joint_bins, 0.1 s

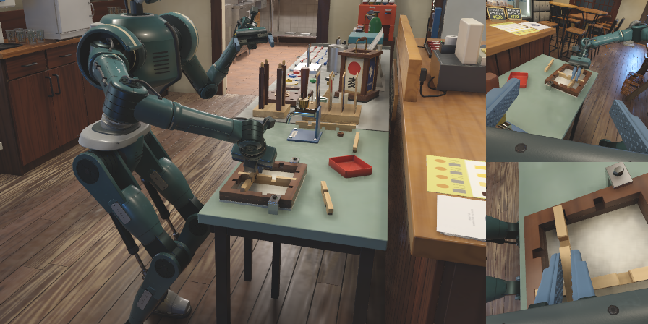R joints 78 55 -99 88 -47 58 -75, 463 -184 41, -10 71 -70, 99 0 -14, 11. L joints 3 42 42 127 -60 87 -35, 334 275 309, 39 -90 -21, -92 -38 -8, 110. Torso joints 352. Base. Camera 765 -1381 552, -26 89 -37, 96 28 0

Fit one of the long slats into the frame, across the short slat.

128 127 128 126 128 129 128 0 128 128 128 128 128 128 128 255 128 128 128 128
